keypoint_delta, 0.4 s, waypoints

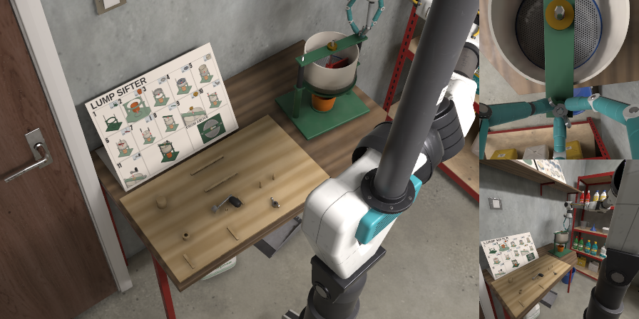R 374 1258 1392, -1 100 0, 1 0 100, 13, tips 0 -12 199, 12 7 199, -10 7 199. Base. Camera 1543, 0 81 59, 100 0 0

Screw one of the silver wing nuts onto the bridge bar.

R497500498484501526520501477t500505499i491494496m506495498 B500500500
